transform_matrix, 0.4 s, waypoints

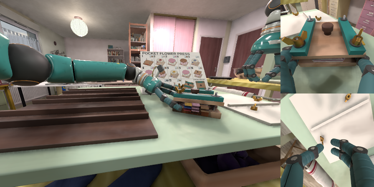R 583 -411 902, 1 2 -100, 23 97 2, 15, tips 0 -16 145, 12 15 146, -12 15 146. L 527 -104 823, -31 -85 -43, -93 37 -6, 117, tips 0 68 146, 12 -66 146, -12 -65 148. Base. Camera 183 9 924, 97 9 -23, 9 -100 0
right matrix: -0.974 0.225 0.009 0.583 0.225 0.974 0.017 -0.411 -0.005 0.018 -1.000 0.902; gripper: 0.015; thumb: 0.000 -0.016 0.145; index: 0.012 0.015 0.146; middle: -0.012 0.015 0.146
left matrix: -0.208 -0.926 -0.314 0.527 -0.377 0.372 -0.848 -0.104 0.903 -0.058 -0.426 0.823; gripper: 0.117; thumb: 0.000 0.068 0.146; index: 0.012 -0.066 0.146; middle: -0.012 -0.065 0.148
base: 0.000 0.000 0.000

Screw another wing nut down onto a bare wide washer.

right matrix: -0.999 0.053 -0.003 0.590 0.053 0.999 0.007 -0.432 0.004 0.007 -1.000 0.850; middle: -0.012 0.016 0.147
left matrix: -0.222 -0.925 -0.307 0.527 -0.377 0.372 -0.848 -0.104 0.899 -0.072 -0.432 0.821; gripper: 0.102; thumb: 0.000 0.034 0.149; index: 0.012 -0.054 0.149; middle: -0.012 -0.031 0.150
